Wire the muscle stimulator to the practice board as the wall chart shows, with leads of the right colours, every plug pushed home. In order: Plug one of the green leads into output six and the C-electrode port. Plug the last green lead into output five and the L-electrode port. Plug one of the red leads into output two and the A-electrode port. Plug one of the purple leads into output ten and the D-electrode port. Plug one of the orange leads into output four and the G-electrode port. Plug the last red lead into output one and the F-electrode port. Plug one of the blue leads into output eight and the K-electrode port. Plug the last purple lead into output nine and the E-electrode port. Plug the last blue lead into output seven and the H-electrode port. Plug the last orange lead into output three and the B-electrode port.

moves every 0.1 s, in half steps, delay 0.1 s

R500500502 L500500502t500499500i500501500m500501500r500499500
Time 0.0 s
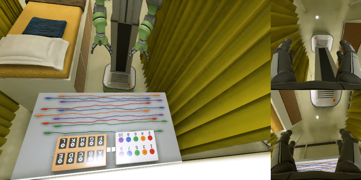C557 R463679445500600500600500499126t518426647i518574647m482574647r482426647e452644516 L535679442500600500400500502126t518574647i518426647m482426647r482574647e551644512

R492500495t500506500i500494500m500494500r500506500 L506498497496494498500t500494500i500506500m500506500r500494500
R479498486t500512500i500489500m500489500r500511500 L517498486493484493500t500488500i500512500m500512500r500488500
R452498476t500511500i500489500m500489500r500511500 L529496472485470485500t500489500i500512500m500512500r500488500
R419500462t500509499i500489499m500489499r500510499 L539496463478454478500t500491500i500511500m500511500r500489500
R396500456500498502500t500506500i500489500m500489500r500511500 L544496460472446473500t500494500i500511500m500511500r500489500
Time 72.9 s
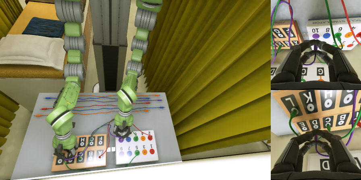C557 R447684266497591458600500493000t518497644i518506645m482508646r482492646e439648366 L510678292501590457600500501000t518503644i518494646m482492646r482507647e522653389

R499516504 L502518502
R499504504
hold
R502498502
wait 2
R500500502 L501502504500500502500
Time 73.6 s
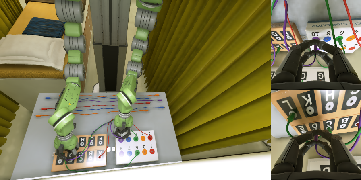C557 R447687266497590457600500493000t518497644i518506645m482508646r482492646e439650367 L510682292501590457600500501000t518503644i518494646m482492646r482507647e522655390

R500502502 L501504506502500502500
R499506504 L501508506
R499510504 L500510502
R500512502 L500510502
R502510502 L500508502
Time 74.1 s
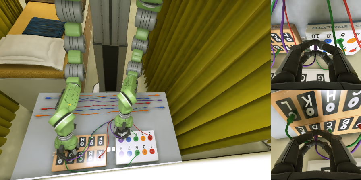C557 R446689266497590457600500493000t518497644i518506645m482508646r482492646e439650368 L510684293500590457600501501000t518503644i518494646m482492646r482507647e522656391

R502506502 L502508502
R502506502 L502508502
hold
hold
R500500502
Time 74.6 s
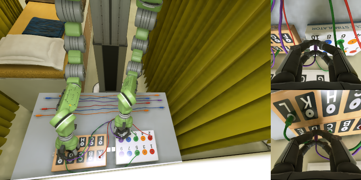C557 R447691266497590457600500493000t518497644i518506645m482508646r482492646e439651368 L510685293500590457600501501000t518503644i518494646m482492646r482507646e522657391

hold
R500502502 L500504502
R500508502 L500510502
R500514502 L500518502
R500518500 L500522502
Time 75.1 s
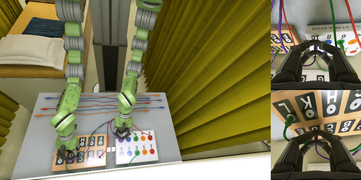C557 R447691266497590457600500493000t518497644i518506645m482508646r482492646e439651368 L510686293500590456600501501000t518503644i518494646m482492646r482507646e522657391

R500520500 L500522500
R500524500 L500528502
R500528500 L500534500
R500530498 L500540500
R500536498 L500540500
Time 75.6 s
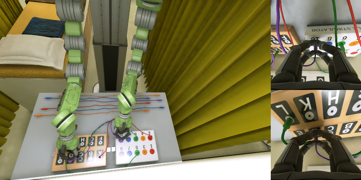C557 R447693266497589455600500493000t518497644i518506645m482509646r482492646e439652368 L510688293500589455600501501000t518503644i518494646m482491646r482508646e523658392

L500538498
R500536498
Lr500450453
hold
R500534498t500534473r500549454 L498536498m500550454
R500524498t500525482i500461469m500459468r500541468 L498526498t500475482i500539469m500542468r500459468
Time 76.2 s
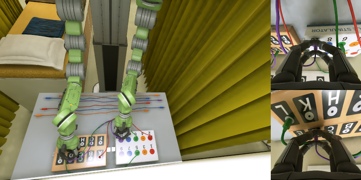C557 R447694266497589454600500493000t518497644i518506645m482509646r482492646e439652369 L510688293500589453600501501000t518503644i518494646m482491646r482508646e523658392

R500514500t500507495i500484491m500482490r500518490 L500516500t500493496i500516491m500519490r500482490
R500506500t500492501i500504500m500501499r500498499 L500508500t500507501i500496500m500499499r500502499
R500500502t500492502i500507501m500504500r500495500 L500502502t500508502i500493501m500496500r500505500
R499494504m500505501r500494501 L499496504m500495501r500506501
R500488508r500495501 L500490508m500495501
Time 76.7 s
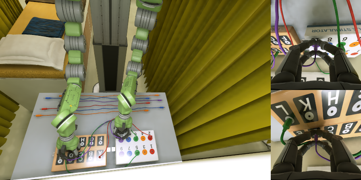C557 R447694266497590456600500493000t518492645i518506645m482509645r482492645e439652368 L510688293500590456600501501000t518507645i518493645m482491646r482509646e523658392

R502474519r500498501 L500476518m500497501
R502462527m500500501 L500462527m500499500r500500501
R502446531502498502500m500499500r500501500 L500452529502502498500m500501500r500499500
R499436535507492508500m500499500 L502444529508506493500
R489430541515482515500 L505438532517516485500
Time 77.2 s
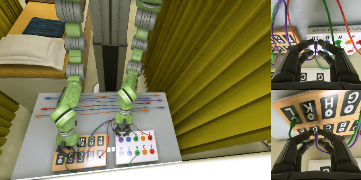C557 R447688270497590457600500493008t518488647i518512646m482513647r482487647e439652371 L510683296500590457600501501008t518512647i518488647m482486647r482514647e523657393

R476432546526472524500 L511434535525524477500
R461450547530466531500 L519446537530530474500
R451470547532464531500 L524466540533532472500
R445484548532464531500 L530486541533532470500
R443490547532462533500 L534500544533530470500
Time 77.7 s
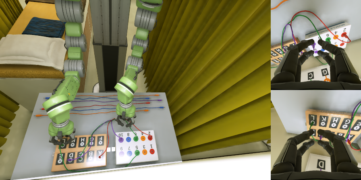C557 R440672282487595472597519517008t518488647i518512646m482513647r482487647e439642369 L514668306509596474597485480008t518512647i518488647m482487647r482513647e521642389

R441494549534462534500 L536510544533530470500
R441496549534464534500 L534516544533532470500
R443502547532464533500 L534518544533532470500
R445508548532462533500 L532520544533530470500
R449512548532462533500 L530522543533532470500
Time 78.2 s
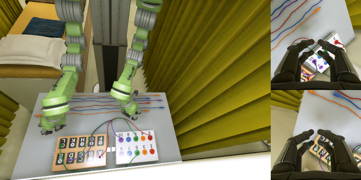C557 R423671296462592493573535559008t518488647i518512646m482513647r482487647e438636373 L524670319534594499578471444008t518512647i518488647m482487647r482513647e520632392

R451516547532464533500 L530522543533532470500
R453522547532464533500 L530522543531530472500e493502513
R453522549532464533500 L530522541531530472500e494518517
R455522550532464533500 L530524541533532472500e494528519
R455526548532464533500 L528526543533532470500e495532523
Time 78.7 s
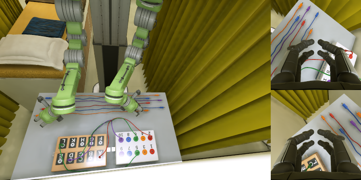C557 R409675308437578500537530588008t518488647i518512646m482513647r482487647e437638384 L533676330560579511549475417008t518512647i518488647m482487647r482513647e518631397

R455528548530464533500 L528528543531530470500e499532526
R455532548530464533500 L529532539531530472500
R454544543528466531500 L530544533530528474500
R454556535523472525500 L531556525525524477500
R461560520515482515500 L529556516515516485500
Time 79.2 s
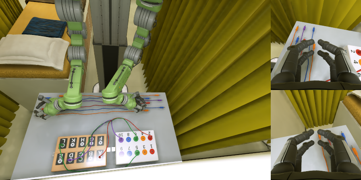C557 R397682319419558496502511599008t518488647i518512646m482513647r482487647e435646400 L540682339580559512521491403008t518512647i518488647m482487647r482513647e518639404

R472552508507492508500 L523546507506508493500
R483534503 L516532503e503514503
R491520502502498502500 L508518502500502500500e502504500
R496508501
L501500504
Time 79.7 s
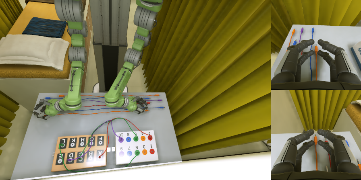C557 R388695322414550491490500599008t518488647i518512646m482513647r482487647e434652404 L547695342586550509510500401008t518512647i518488647m482487647r482513647e519645407

hold
hold
hold
hold
hold
R500508502 L503520495500498500500
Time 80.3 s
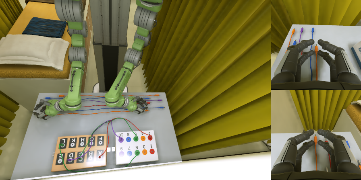C557 R388695322414550491490500599008t518488647i518512646m482513647r482487647e434652404 L547695342586550508510500400008t518512647i518488647m482487647r482513647e519645407

R500520500498498500500 L506540491
R498526500 L506540493500498500500
R498524500500498500500 L504528499
R496524501 L508516502
R491524502500498500500 L509508504
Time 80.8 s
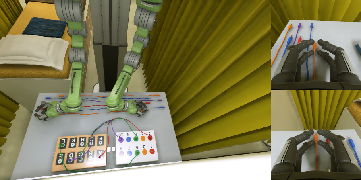C557 R388701322414550490488500599008t518488647i518512646m482513647r482487647e434654403 L548703340586550510511500401008t518512647i518488647m482487647r482513647e519649404

R489516502 L511504504
R492510500 L511504504
R494506501 L508504502
L506504501
R496506501
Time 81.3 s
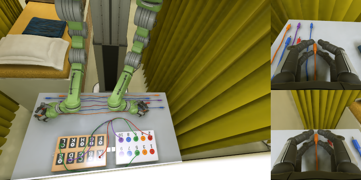C557 R386704322414550489487500599008t518488647i518512646m482512646r482488646e433655403 L550704340586550510511500401008t518512647i518488647m482488646r482512646e520650404

hold
hold
R499504504t500503500i500498501m500498501r500502501 Lt500497500i500503500m500502500r500498500
Rt500505500i500496501m500496501r500504501 Lt500495500i500505500m500504500r500496500
Rt500505500i500495500m500496500 Lt500495500i500505500
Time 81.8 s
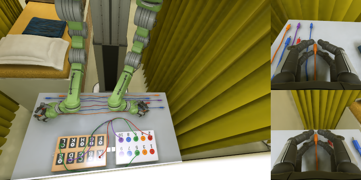C557 R385704321414550489487500599006t518489647i518512647m482511647r482488647e433655403 L550704340586550510511500401006t518511647i518489647m482488646r482511646e520650404

Rt500505500i500494500m500494500r500506500 Lt500495500i500505500m500505500r500495500
Rt500504498i500493497m500492497r500508497 Lt500496500i500504500m500505500r500495500
Rt500505497i500492495m500490495r500510495 Lt500495498i500507497m500507497r500493497
Rt500502498i500496497m500494497r500506497 Lt500497498i500505497m500505497r500495497
R499500504t500506497i500491496m500489495r500511495 L502500502
R499494504t500507497i500489496m500487495r500513495 L502492502t500492496i500512495m500513495r500488495
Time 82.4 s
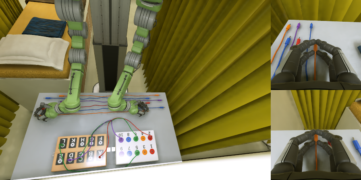C557 R385704321414550489487501599000t518494646i518506646m482509647r482491647e433655403 L550704340586550510511500401000t518506647i518493647m482490647r482508646e520650404

R501486504t500508497i500488495m500486494r500514494 L500482502t500491496i500513495m500514495r500487495
R503474503t500509496i500487494m500485493r500515493 L497474503t500490496i500514494m500515495r500486495
R507466504i500486494m500484493r500516493 L495468503t500489495i500515493m500515493r500485493
R509462504t500510495i500485493m500483492r500517492 L491464502t500489495i500516492m500516492r500484492
R511466504t500511495i500484492m500482491r500518491 L489466502t500488494i500518491m500517491r500482491
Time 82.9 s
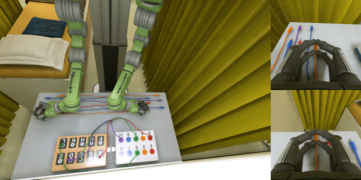C557 R386700321414550489487500599000t518495646i518506646m482508647r482492647e433654404 L550700340586550510511500401000t518505646i518494647m482491647r482508647e520648405

R512472502t500512494i500482491m500480490r500520490 L490472500t500487494i500519491m500519491r500481491
R508484502t500513493i500481490m500479489r500521489 L494484501t500486493i500520490m500520490r500480490
Rt500513493i500480489m500478488r500522488 Li500521489m500521489r500479489
Rt500514493i500479489m500477488r500523488 Lt500485492i500522488m500522488r500478488
Rt500515493i500478488m500476487r500524487 Lt500484491i500523487m500523487r500476487
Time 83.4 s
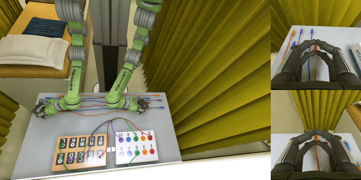C557 R388693322414550489487500599000t518495646i518505646m482508647r482492647e434652405 L548693340586550510511500401000t518505646i518494647m482491647r482508647e519645405

R502496502t500516492i500477487m500474486r500525486 Lt500483491i500525486m500525487r500475486
R509488498497504495500t500517491i500476486m500473485r500527485 L500490498495496505500t500482490i500526485m500526485r500474485
R520474492492510488500t500517490i500474485m500472484r500528484 L502478492490490510500i500527484m500527485r500473484
R534456487484520478500t500518490i500473484m500471483r500529483 L504462489480480518500t500481489i500528483m500528484r500472483
R543444482478530469500t500519489i500472483m500470482r500530482 L505452485470472524500t500480488i500529482m500529482r500471482
R547444481475534464500i500471482m500469481r500531481 L505450485467468530500t500479488i500530481m500530482r500470481
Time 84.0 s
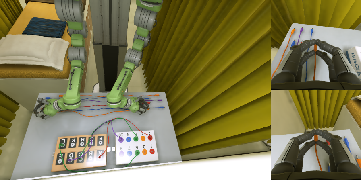C557 R392689320418556492496507600000t518495646i518505646m482508647r482492647e434649401 L548689339581557512519493402000t518504646i518495647m482491647r482507647e520643404

R547452481473534464500t500520488i500470481m500468480r500532480 L505454485467468530500t500479487i500531480m500531481r500469480
R547458481473534464500t500521487i500469480m500467479r500533479 L503456484465468529500t500478487i500532479m500532480r500468479
R549462482475532464500t500522487i500468479m500466478r500534478 L501460484465468529500t500477486i500533478m500533479r500467478
R553466481475532464500t500522486i500467478m500465477r500535477 L500464482467468530500i500534477m500534478r500466477
R556472479473534464500t500523486i500466477m500464476r500536476 L501466476467468530500t500476485i500535476m500535477r500465476
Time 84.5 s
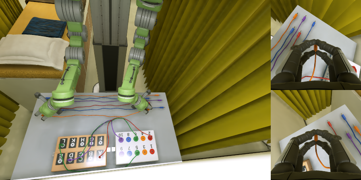C557 R405677315440580498531526591000t518496646i518505646m482508647r482492647e435641391 L548678334558580511551474418000t518504646i518495646m482491647r482507647e524638402

R556474477473534464500t500524485i500465476m500463475r500537475 L501470474467468530500t500475484i500536474m500536475r500464475
R558474480475532464500t500524484i500464474m500462473r500538473 L500470473465468529500t500474483m500537474r500463473
R558476480475532464500t500525483i500464473m500461472r500539472 L500472473465468529500i500537472m500538473r500462472
R559476480475534464500t500526483i500463472m500460471r500540471 L498472471465468529500t500473482i500538471m500539472r500461471e518508494
R559476480475532464500t500526482i500462471m500460470r500541470 L498472471467470530500t500472481i500539470m500540471r500460470
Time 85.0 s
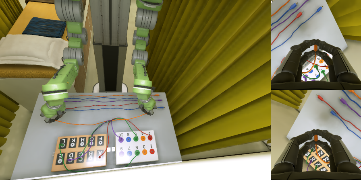C557 R420671309465593492563530571000t518496645i518505646m482508647r482492647e435638386 L547671326535594498578470445000t518504646i518495646m482491647r482507647e529640400

R560476478473532464500t500527482i500461470m500459469r500541469 L496472471467470530500i500540469m500541469r500459469
R560480478473532464500t500528481i500460469m500458468r500542467 L496472469465468529500t500471480i500541468r500459468
R564486477475532464500i500459468m500457467r500543467e501520496 L495476468465468529500t500470479i500541467m500542467r500458467e515524497
R573490473475534464500t500529479i500459466m500456465r500544465 L494478462467468530500i500542466m500543467r500457466
R580496468475532466500i500458465m500456464r500544464 L493478456467470528500t500469478i500543465m500544465r500456465
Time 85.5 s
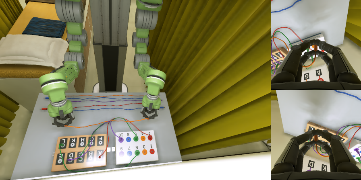C557 R437666302492597476589518541000t518496645i518505646m482508647r482492647e436644384 L546664317512596475596482479000t518504646i518495646m482491647r482507647e533645398

R590500462479524473500t500530478i500457464m500455463r500545462 L494486443475478521500t500469477i500544463m500545464r500456463
R595502459487514483500i500457463m500454461r500546461 L493494437483486513500t500468476i500544462m500545463r500455462
R579502464493506492500t500531477i500456462r500547460 L496500444492492507500t500467476i500545461m500546462r500454461
R559502472t500532476i500455461m500453459r500547459 L497502458t500467475i500546460m500547460r500454460
R536500485t500532475i500455459m500452458r500548457 L497500477498500500500t500467474i500546458m500547459r500453458
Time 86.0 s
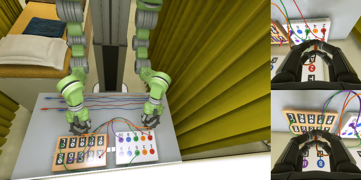C557 R462665290507591460598500519000t518496645i518505646m482508647r482492647e442649379 L544660300501590456600500502000t518504646i518495646m482491647r482507647e535649391

R517498496t500533475i500454459m500452457 L498498491t500466474i500547457m500548458r500452457
Rt500533474i500453457m500451456r500549455 Lt500465473i500547456m500548457r500452456
R500498502t500534473i500453456m500450454r500550454 Lt500465472i500548454m500549455r500451454
Ri500452455m500450453r500550453 Lm500550454r500451453
Rt500535472i500452454m500450452r500550452 L500500500t500464471i500549452m500550453r500450452
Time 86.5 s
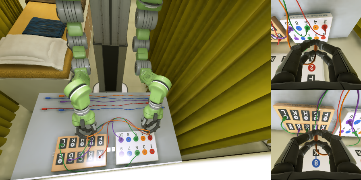C557 R468665288508591459598500519000t518497645i518505646m482508647r482492647e445648377 L543661297501589455600500502000t518503645i518495646m482491647r482507647e535648388

hold
hold
R499498504
hold
hold
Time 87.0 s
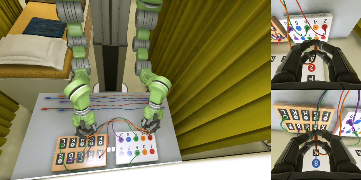C557 R468666288508591459598500519000t518497645i518505646m482508647r482492647e445648377 L543661296501589455600500502000t518503645i518495646m482491647r482507647e535648388

hold
hold
R496520501498500500500
R494540501
R496556501498500500500e493520521
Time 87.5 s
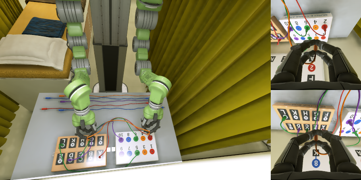C557 R468667288508591459598500519000t518497645i518505646m482508647r482492647e445649378 L543661296501589455600500502000t518503645i518495646m482491647r482507647e535648388

R498560502
R499562504
R500558502
R500548502
R500536502
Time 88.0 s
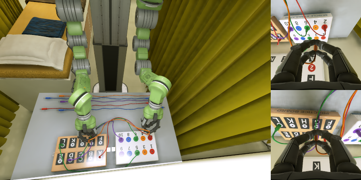C557 R467683288508590458598500519000t518497645i518505646m482508647r482492647e443656383 L543661296501589455600500502000t518503645i518495646m482491647r482507647e535648388

R500522502
R499514504
R503506507
R510500510
R521498517
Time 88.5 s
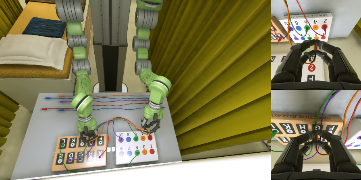C557 R468690288508590458598500519000t518497645i518505646m482508647r482492647e443658385 L543661296501589455600500502000t518503645i518495646m482491647r482507647e535648388

R528498520
R536498522
R542498521
R545498520
R543496517
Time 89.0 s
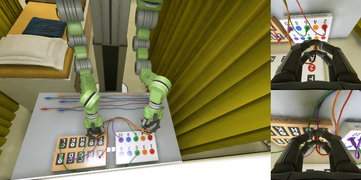C557 R475690292508590458598500519000t518497645i518505646m482508647r482492647e445659387 L543661296501589455600500502000t518503645i518495646m482491647r482507647e535648388

R524486511
R500474502
R477458491
R463446484
R454436478
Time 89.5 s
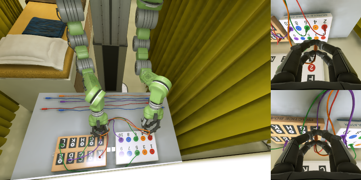C557 R480684294508590458598500519000t518497645i518505646m482508647r482492647e447657386 L544661296501589455600500502000t518503645i518495646m482491647r482507647e535648388

R450432475
R457438481
R468450487
R481462492
R494476499
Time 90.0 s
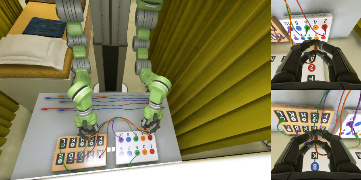C557 R469669288508590458598500519000t518497645i518505646m482508647r482492647e445650379 L543661296501589455600500502000t518503645i518495646m482491647r482507647e535648388

R500488502
hold
R500498502
hold
hold
R508514502 L498502502
